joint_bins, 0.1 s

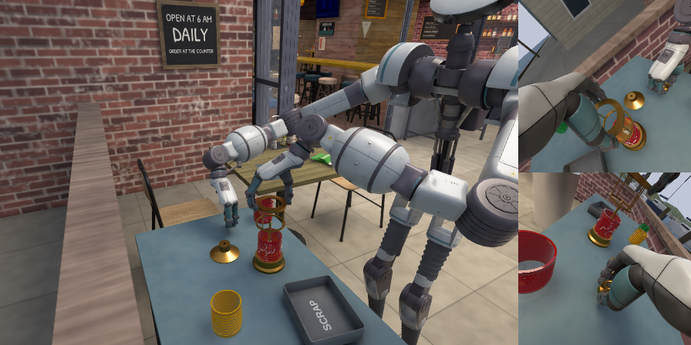R joints 52 47 -49 70 97 -68 -74, 701 -352 43, 1 1 -100, 21 98 2, 18, tips 21 38 153, 34 75 154, 9 77 154. L joints 71 21 -70 103 34 -84 57, 673 -113 237, 0 0 -100, -96 27 0, 87, tips 22 -2 154, 34 -109 154, 9 -110 155. Torso joints 560. Camera 1137 555 694, -49 -77 -41, -85 53 2

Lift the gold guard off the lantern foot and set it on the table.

128 128 128 128 128 128 128 6 128 128 128 128 128 128 128 128 128 131 128 129 124 131 130 124 155 128 128 128 128 128 128 128 128 128 128
